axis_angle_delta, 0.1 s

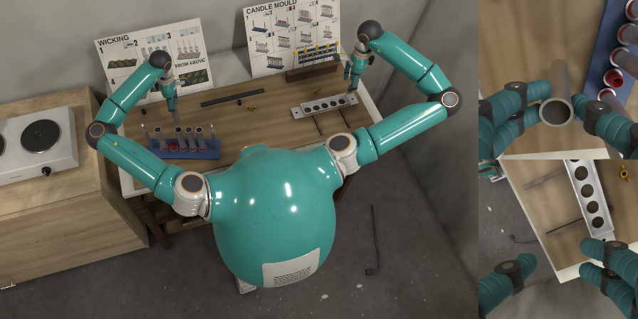R 329 -400 1123, 1 1 -100, 94 -34 1, 35, tips 0 -27 146, 12 26 147, -12 25 147. L 479 226 1039, 1 0 -100, -99 16 -1, 16, tips 0 18 144, 12 -14 146, -12 -17 146. Base. Camera -417 200 2193, 46 -11 -88, -27 -96 -2

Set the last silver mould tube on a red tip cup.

right position: 0.0 0.0 0.0; rotation: -1.00 0.03 0.01 0.1; gripper: 3.5; thumb: 0.0 0.0 0.0; index: 0.0 0.0 0.0; middle: 0.0 0.0 -0.1
left position: -5.0 2.6 0.6; rotation: 0.02 0.09 -1.00 5.5; gripper: 0.1; thumb: 0.0 -1.7 -0.7; index: 0.0 1.2 -0.5; middle: 0.0 1.5 -0.6
base: 0.0 0.0 0.0
